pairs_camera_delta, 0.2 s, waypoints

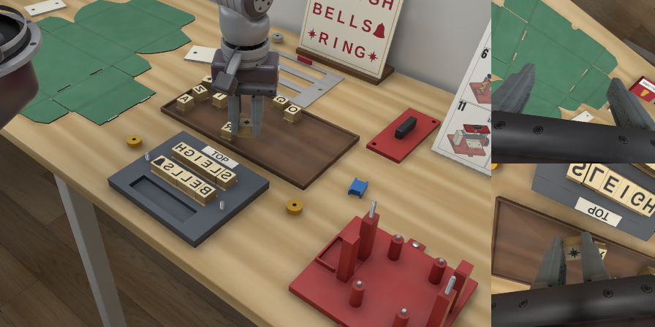R 1 -62 864, 1 75 66, -99 -7 10, 23. L -500 -354 930, 1 75 66, -95 -19 23, 94. Base. Camera 1396, -1 -75 -66

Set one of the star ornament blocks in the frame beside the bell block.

R: position x=-49 y=+16 z=-22 rotation rx=-0.3 ry=-8.6 rz=-7.1 grip=-23 | L: position x=+0 y=+0 z=+0 rotation rx=+0.1 ry=+0.0 rz=+0.0 | base forward=+0 left=+0 turn_left=+0.0
